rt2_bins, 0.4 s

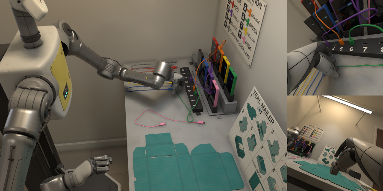R 279 -238 98, 84 31 -45, 48 -2 88, 9, tips 17 33 122, 18 68 124, 7 47 81, -11 44 71. L 648 267 18, 4 -4 -100, -74 -67 0, 7, tips 17 -34 122, 18 -68 124, 7 -46 80, -11 -44 71. Base. Camera 398 -912 1025, 3 76 -65, 100 -8 -4

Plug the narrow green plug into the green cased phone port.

0 128 128 128 128 128 128 233 128 128 128 128 128 128 128 128 128 128 128 128 123 148 139 128 125 68 237 128 128 128 128 128 128 128 128 128 128 128 128 128 128 128
